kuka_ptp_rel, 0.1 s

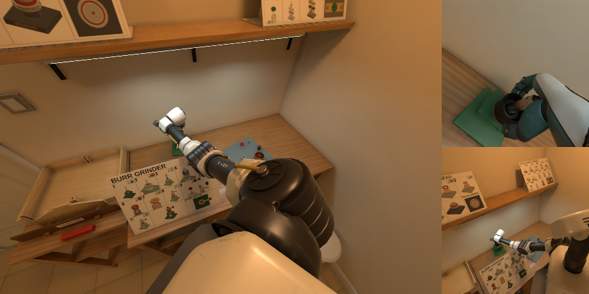R joints 46 17 40 -3 -53 25, 635 -460 145, 0 0 -100, 84 -54 0, 59, tips 14 11 124, 24 85 125, 6 85 125, -10 40 62, -22 40 57. Torso joints 442. Base. Head -55 49. Camera 38 -68 772, 38 -54 -75, -82 -58 0

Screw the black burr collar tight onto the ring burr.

PTP_REL {A1 1.11, A2 1.32, A3 -1.21, A4 7.15, A5 0.00, A6 -11.11}
GRIP(56.7)
SET_thumb({thumb_x 1.0, thumb_y 2.7, thumb_z 0.1})
SET_middle({middle_x 0.0, middle_y -1.9, middle_z 0.1})
SET_ring({ring_x 0.0, ring_y -0.1, ring_z 1.9})
SET_little({little_x -0.3, little_y -0.2, little_z 1.3})
